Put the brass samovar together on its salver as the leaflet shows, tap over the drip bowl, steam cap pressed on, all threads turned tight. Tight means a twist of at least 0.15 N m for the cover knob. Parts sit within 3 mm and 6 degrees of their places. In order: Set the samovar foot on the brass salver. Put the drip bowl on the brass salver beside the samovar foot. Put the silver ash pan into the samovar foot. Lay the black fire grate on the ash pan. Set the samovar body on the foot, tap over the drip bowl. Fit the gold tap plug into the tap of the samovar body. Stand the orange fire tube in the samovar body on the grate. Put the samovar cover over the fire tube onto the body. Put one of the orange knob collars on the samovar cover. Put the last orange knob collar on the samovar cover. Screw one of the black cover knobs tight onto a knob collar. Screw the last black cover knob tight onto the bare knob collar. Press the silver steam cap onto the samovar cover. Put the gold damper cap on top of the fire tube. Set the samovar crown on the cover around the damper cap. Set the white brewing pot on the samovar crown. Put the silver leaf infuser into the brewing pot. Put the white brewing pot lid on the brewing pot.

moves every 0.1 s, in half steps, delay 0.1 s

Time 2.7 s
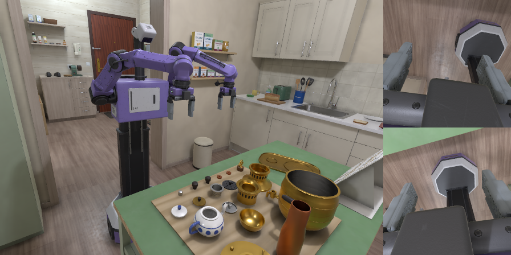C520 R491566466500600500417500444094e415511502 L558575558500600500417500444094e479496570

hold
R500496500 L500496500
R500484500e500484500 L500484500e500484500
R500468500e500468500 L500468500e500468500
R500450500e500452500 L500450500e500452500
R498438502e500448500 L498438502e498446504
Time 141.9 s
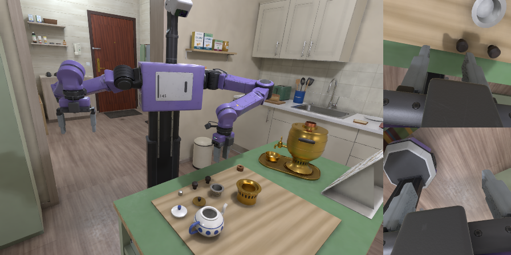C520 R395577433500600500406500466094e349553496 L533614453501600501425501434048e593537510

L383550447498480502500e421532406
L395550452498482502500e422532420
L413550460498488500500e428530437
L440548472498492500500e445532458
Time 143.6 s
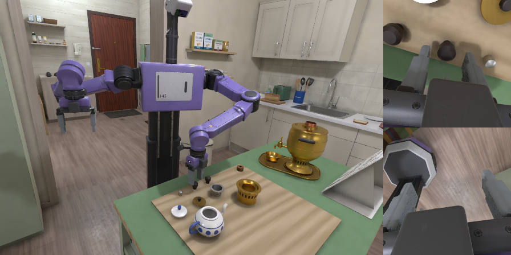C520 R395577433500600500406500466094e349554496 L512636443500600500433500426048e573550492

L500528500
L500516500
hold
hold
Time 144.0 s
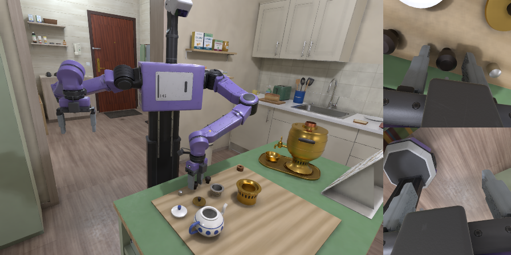C520 R395577433500600500406500466094e349554496 L512640443500600500433500426048e572552492

hold
L500500502500500500460
L500500502500500500460
L500500500500500500463
hold
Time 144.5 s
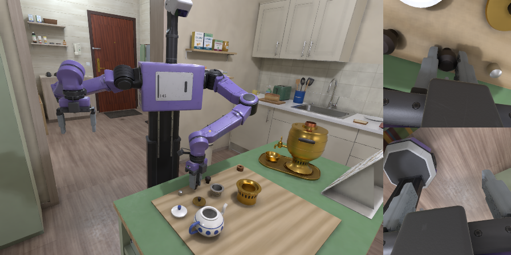C520 R395577433500600500406500466094e349554496 L512640443500600500432500426027e572552492

L500490500
L500474500
L510450501500498500500
L528426500500496500500e533460512
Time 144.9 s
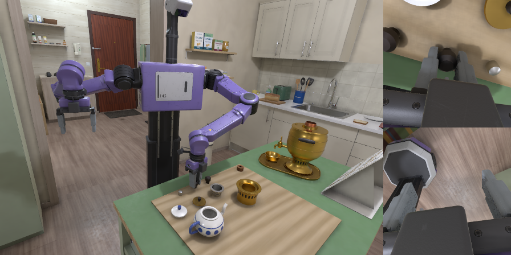C520 R395577433500600500406500466094e349554496 L512636443500600500433500426027e573550492

L558416500500488500500e552452528
L588420502502476500500e565454545
L612430504502464500500e570456557
L624436507502458500500e569456565
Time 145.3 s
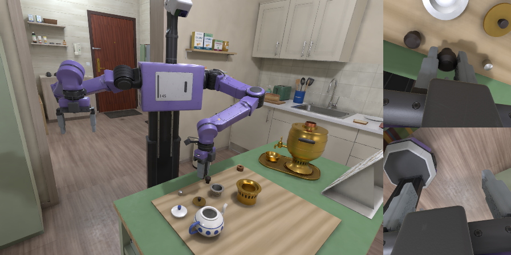C520 R395577433500600500406500466094e349554496 L525622443500600499442500419027e583542498

L628440509502454500500e565460571
L628440511502454500500e559460572
L627438515502454500500e553460574
L627438519500454500500e548466580
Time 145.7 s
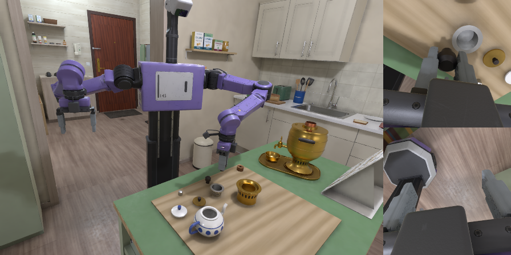C520 R395577433500600500406500466094e349554496 L546612445500600500465500406027e594535510

L627438523500454498500e543470577
L627440525500454498500e536474581
L626440529502454500500e529474576
L624440529502454500500e525478574
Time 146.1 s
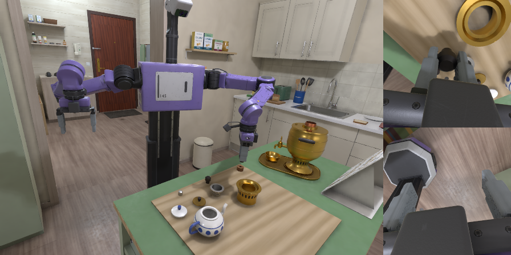C520 R395577433500600500406500466094e349554496 L568602449500600499491499400027e601530524

L624440533502454500500e519480570
L624440537502456498500e515482567
L623440541500456498500e513488569
L621438543500454500500
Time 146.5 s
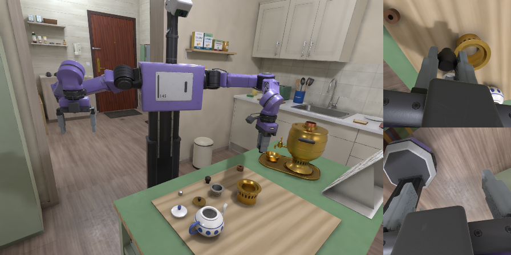C520 R395577433500600500406500466094e349554496 L589591454500600500518500402027e604527537

L619438545500454500500
L617440547502454500500
L615440550502456500500
L614440554502456498500
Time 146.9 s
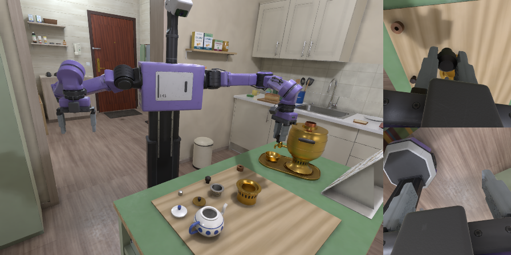C520 R395577433500600500406500466094e349554496 L611580463499600500547500412027e605525546

L614440556500456498500
L612440560500454498500
L610440562500454500500
L610440564502454500500e499500518
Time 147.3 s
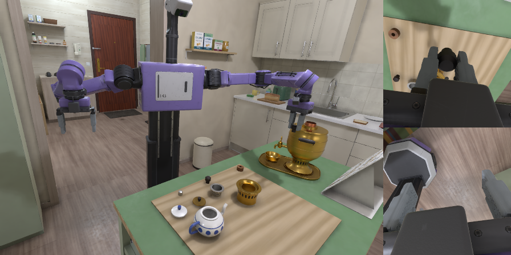C520 R395577433500600500406500466094e349554496 L628570472500600499566500425027e605524552

L606442566502456500500
L603446568502458498500
L592466565500464498500
L578500558500472498500
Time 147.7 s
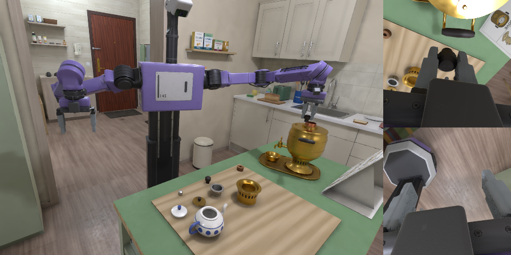C520 R395577433500600500406500466094e349554496 L648561484499600500584500445027e605524554

L557532544500482498500
L536546527
L519544511
L508534505
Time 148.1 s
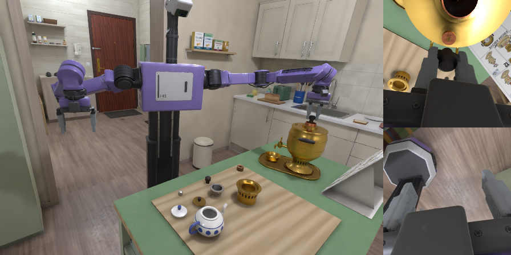C520 R395577433500600500406500466094e349554496 L654567489500600500587500450027e605525556

L502520502
L498508500500500500500
L498502500
hold
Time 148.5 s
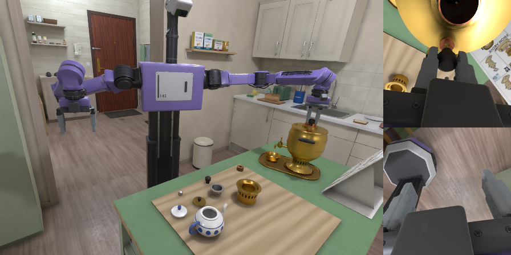C520 R395577433500600500406500466094e349554496 L654570489500600500587500450027e605526556

hold
L500510500
L500518502
L500528502
L500528500
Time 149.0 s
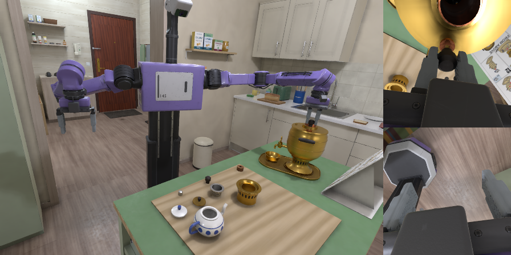C520 R395577433500600500406500466094e349554496 L654572489500600500587500451027e605526557

L500522500
L500514500
L500508500
hold
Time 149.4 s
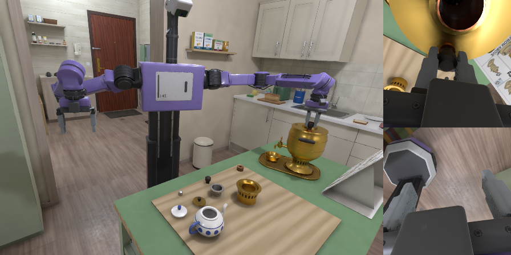C520 R395577433500600500406500466094e349554496 L654576489500600500587500450027e605527557

hold
hold
L500502500500544500500
L500502500500588500500
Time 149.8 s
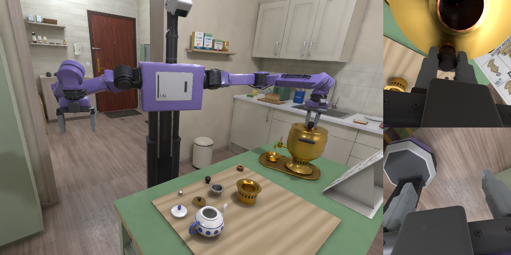C520 R395577433500600500406500466094e349554496 L654576489500600500585500447027e605527557

L500502500500622500500
L500502500500632500500
L500502500500634500500
L500502500500636500500
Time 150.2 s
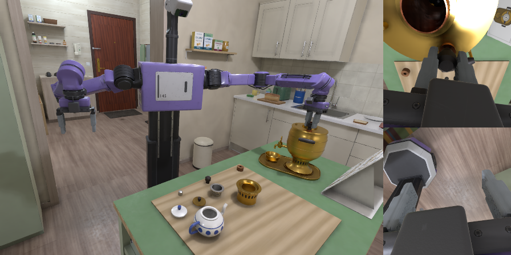C520 R395577433500600500406500466094e349554496 L654576489500600500527500404027e605527557

L500502500500636500500e502508500
L500502500500634500500
L500502500500634500500
L500502500500634500500
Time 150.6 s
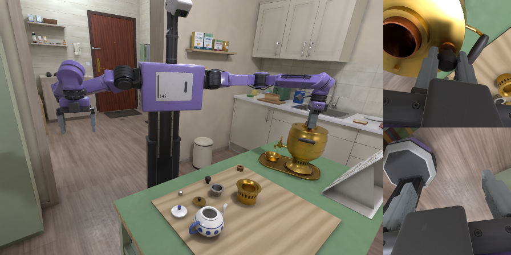C520 R395577433500600500406500466094e349554496 L654576489500600500450500413027e605528557

L500504500500634500500
L500504500500634500500
L500504500500634500500
L500504500500634500500
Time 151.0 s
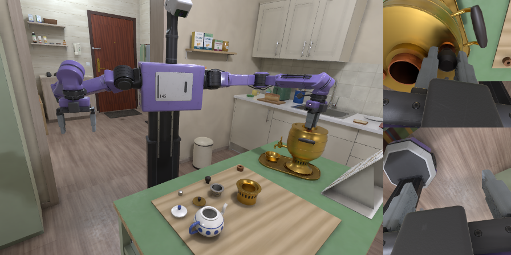C520 R395577433500600500406500466094e349554496 L654576489500600500403500475027e605528557

L500504500500634500500
L500504500500634500500
L500504500500634500500
L500504500500634500500
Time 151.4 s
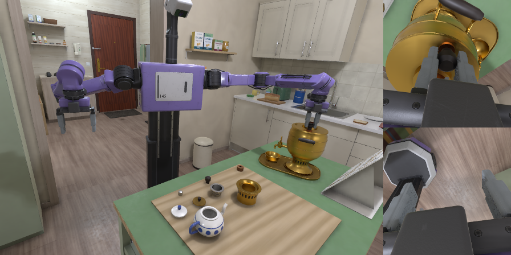C520 R395577433500600500406500466094e349554496 L654576489500600500414500551027e605528557

L500504502500634500500
L500504502500634500500e502508502
L500504502500636500500
L500504500500636500500
